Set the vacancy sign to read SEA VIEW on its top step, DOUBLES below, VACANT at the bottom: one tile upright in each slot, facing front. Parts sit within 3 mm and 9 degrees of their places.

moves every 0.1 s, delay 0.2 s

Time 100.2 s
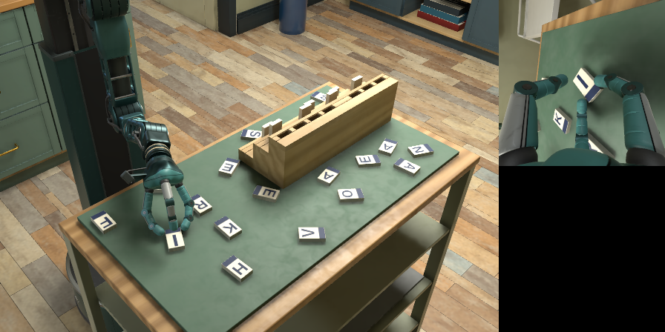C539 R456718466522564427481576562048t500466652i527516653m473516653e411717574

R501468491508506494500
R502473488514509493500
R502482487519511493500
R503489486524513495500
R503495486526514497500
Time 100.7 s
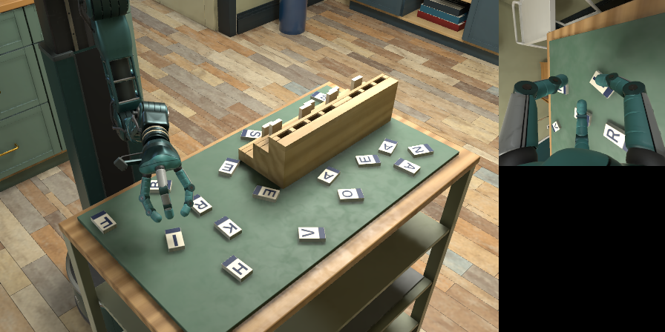C539 R456704462521575437497565576050t500466652i529517653m471517653e420714558

R504500487528516498500
R504504489528517499500
R503505492527518502500
R503506494527519503500
R503506496525519504500
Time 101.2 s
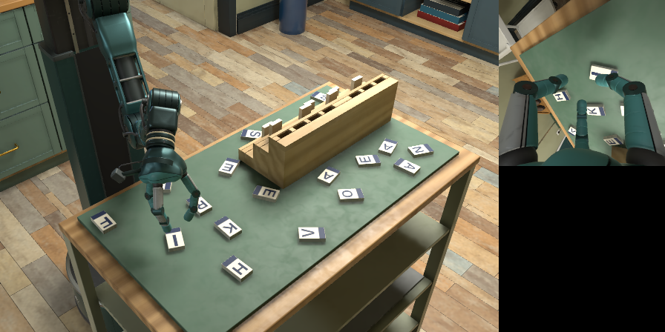C539 R458705457510596474523523595050t500466652i529517653m471517653e434698532

R502505498523518505500
R501505500520517507500
R500505502518516508500
R500507503516515508500
R499510504515514508500
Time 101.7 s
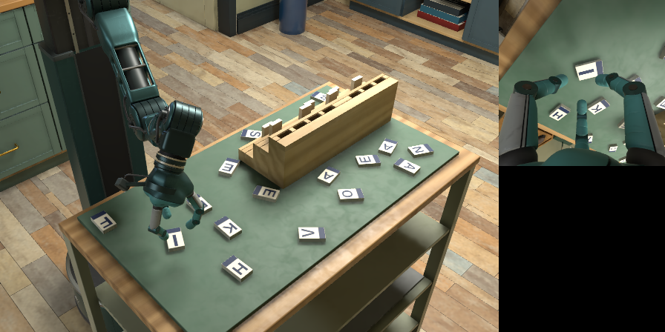C539 R459708457498599513553490585050t500466652i529517653m471517653e442679517

R498516505512512507500
R498522506509509507500
R499525504505505504500
R500524502
R499516501
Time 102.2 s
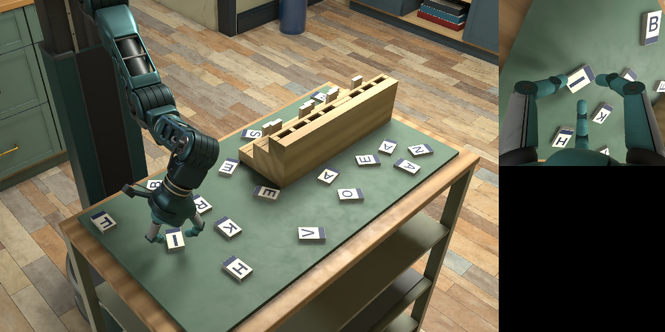C539 R458716460490594533569483570050t500466652i529517653m471517653e445668511

hold
hold
hold
R501500499500502501500t500503500i496498499m503498499
R501500499500503501500t500508500i492495499m508495499
Rt500512500i489494500m511494500
